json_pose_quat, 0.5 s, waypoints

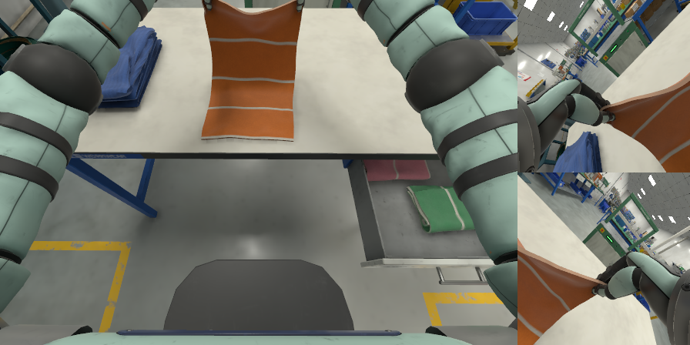R 768 -97 1016, 20 0 -98, 98 0 20, 0, tips 13 29 106, 19 41 105, 4 42 106. L 768 123 1017, 20 0 -98, -98 0 -20, 0, tips 13 -31 105, 20 -42 105, 3 -38 104. Base. Head 0 53. Camera 161 0 1298, 45 0 -89, 0 -100 0
{"right": {"position": [0.768, -0.097, 1.016], "rotation": [0.070, 0.703, 0.704, 0.070], "gripper": 0.000, "thumb": [0.013, 0.029, 0.106], "index": [0.019, 0.041, 0.105], "middle": [0.004, 0.042, 0.106]}, "left": {"position": [0.768, 0.123, 1.017], "rotation": [0.073, -0.703, 0.704, -0.071], "gripper": 0.000, "thumb": [0.013, -0.031, 0.105], "index": [0.020, -0.042, 0.105], "middle": [0.003, -0.038, 0.104]}, "base": [0.000, 0.000, 0.000], "head": [0.002, 0.918]}

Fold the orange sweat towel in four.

{"right": {"position": [0.769, -0.097, 1.013], "rotation": [0.071, 0.703, 0.704, 0.072], "thumb": [0.015, 0.052, 0.097], "index": [0.016, 0.028, 0.099], "middle": [0.004, 0.035, 0.102]}, "left": {"position": [0.769, 0.122, 1.014], "rotation": [0.075, -0.702, 0.704, -0.073], "thumb": [0.015, -0.053, 0.097], "index": [0.016, -0.027, 0.099], "middle": [0.004, -0.034, 0.101]}}
